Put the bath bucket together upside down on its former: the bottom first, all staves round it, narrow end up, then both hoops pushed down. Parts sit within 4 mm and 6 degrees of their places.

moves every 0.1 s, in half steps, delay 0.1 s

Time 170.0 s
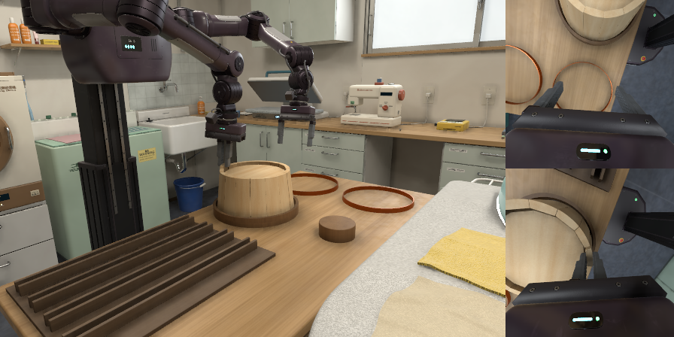C514 R478564510490599504405489531011e443462455 L535557550488598482416499553100e504453615

R497506499500500500510
R497502499500500500508
R497500499
hold
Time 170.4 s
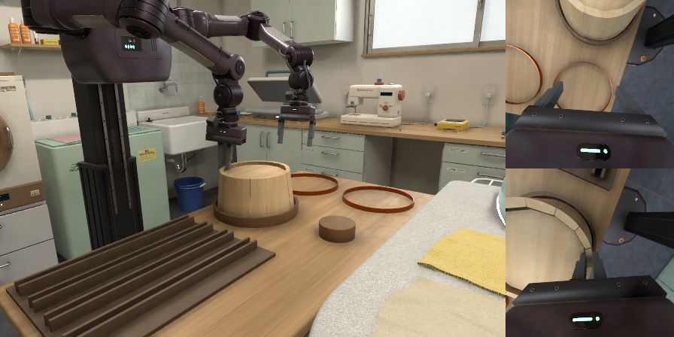C514 R478566510490599504405489531011e443463456 L535557550488598482415500553100e504453615

hold
hold
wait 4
R497498497
hold
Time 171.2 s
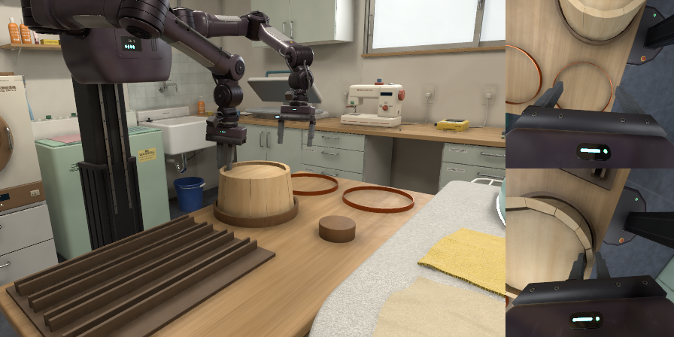C514 R478566510490599504405489531019e443463456 L535557550488598482416499553100e504453615

hold
hold
R499474498 L494498496500502500500
R500452496500494500531 L491498493
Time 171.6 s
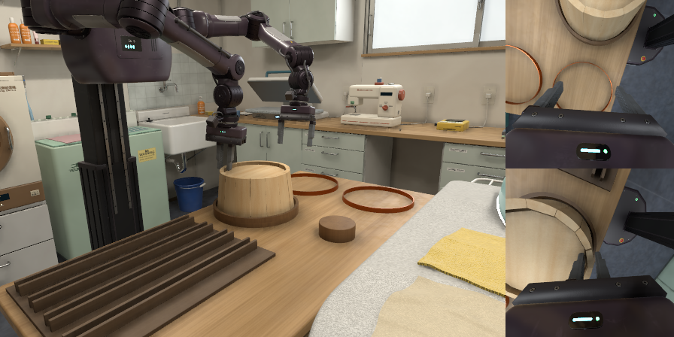C514 R478565509490599504405489531019e443463455 L535557550488598482416499554100e504453615

R498452490497466499500e507456506 L486496491502504499500
R497464482495434498540e508450516 L485496489501506497500
R494480479494414496540e506450517 L484496487501508497500
R494494479496408495540 L479498484502508499500
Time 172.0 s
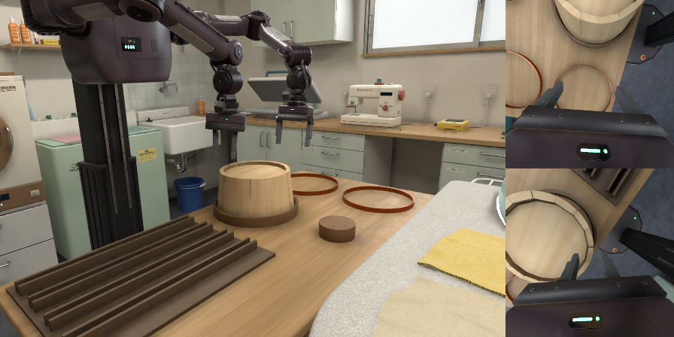C514 R479557507490600499401490505040e444454456 L533557548488598483417500556100e504453614

R494498479496406495540 L476498481502508499500
R496498478497406493531 L474496478501510497500
R496498478499406492500 L474496476501512497500
R495500481499406492500e490458497 L474496476502512499500
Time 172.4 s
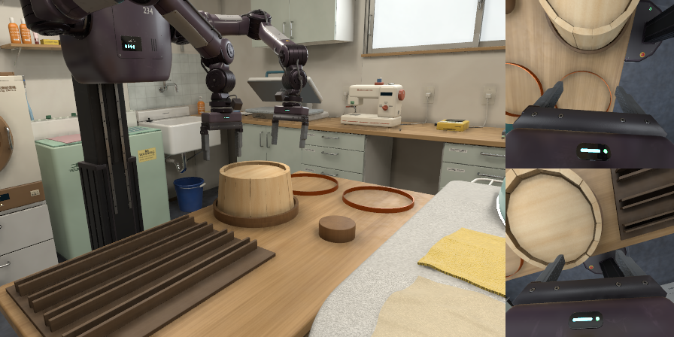C514 R478556502498600492422494438098e444446457 L529557544488598485421500562100e505452612

R495500482499406492500 L474496478502512499500
R494498483502406493500 L475496480501510497500
R494498483504406494500 L478496481501508497500
R494498483504406494500 L481496484502508499500
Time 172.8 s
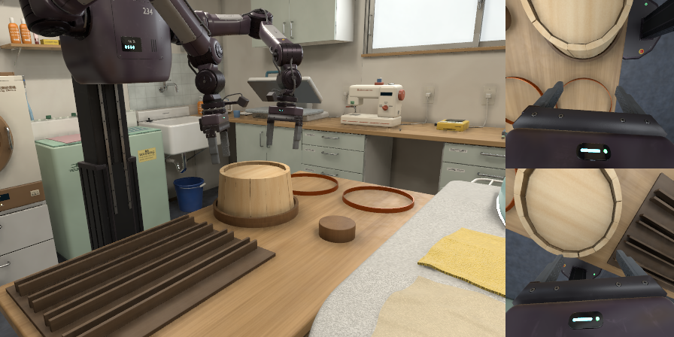C514 R477556498510599496491497400100e441437455 L523556539488599488428500569100e507452609

R494498485504408494500 L484498487502506499500
R493498488505412496500e481494467 L488498490499504498500
R492498490506430498500e482516460 L491498493499504498500
R493500494504452499500e485514467 L492498495
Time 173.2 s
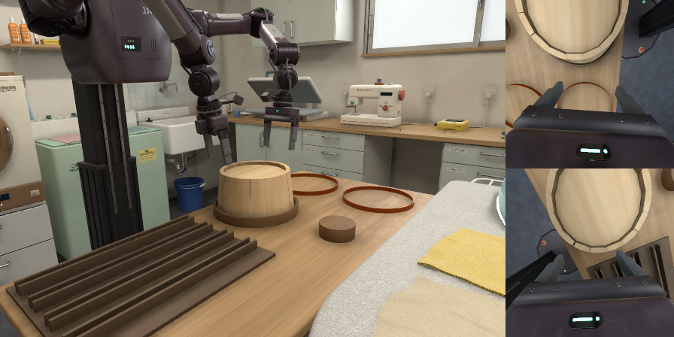C514 R477556495512599508556499417100e436432449 L521556536489599489431500572100e508451606

R496500495502474499500
hold
hold
hold
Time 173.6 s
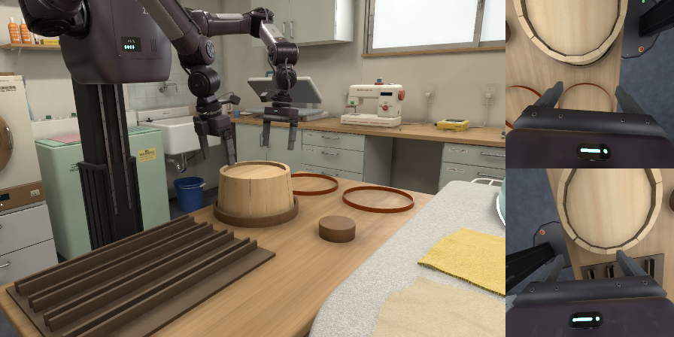C514 R476556494511599511569500428100e434434445 L520556536489599489431500573100e508451606

hold
hold
L495496498
L494496496
hold
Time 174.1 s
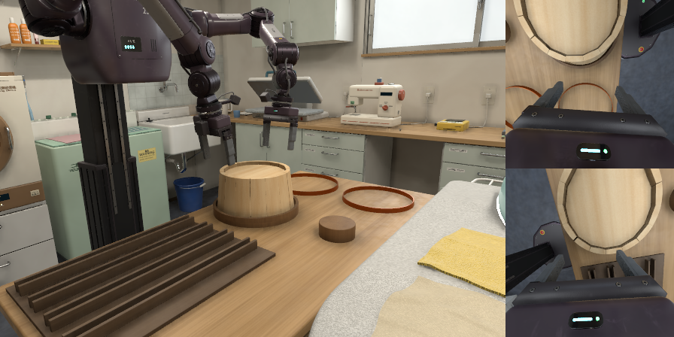C514 R476556494511599511569500427100e434434445 L520556536489599489431500573100e508451606

hold
hold
B500502499
B501508498
B502516497
